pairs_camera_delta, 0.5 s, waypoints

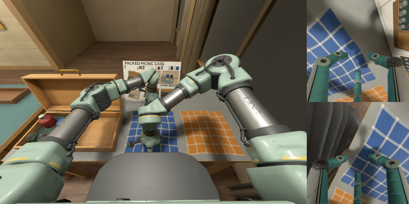R -14 232 516, 0 76 65, 3 -65 76, 55, tips 0 -36 146, 31 18 146, -31 18 146. L -7 32 709, 0 69 72, 2 -72 69, 55, tips 0 36 146, 31 -18 146, -31 -18 147. Base. Head 0 46. Camera 1391, 0 -69 -72

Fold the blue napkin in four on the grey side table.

R: position x=-3 y=+33 z=+32 rotation rx=+0.4 ry=+0.4 rz=+0.3 grip=+1 thumb thumb_x=+0 thumb_y=+1 thumb_z=+0 index index_x=+0 index_y=+0 index_z=+0 middle middle_x=+0 middle_y=+0 middle_z=+0 | L: position x=-6 y=+31 z=+35 rotation rx=-0.1 ry=+0.0 rz=+0.7 grip=+1 thumb thumb_x=+0 thumb_y=-1 thumb_z=+0 index index_x=+0 index_y=+0 index_z=+0 middle middle_x=+0 middle_y=+0 middle_z=+0 | base forward=+0 left=+0 turn_left=+0.0
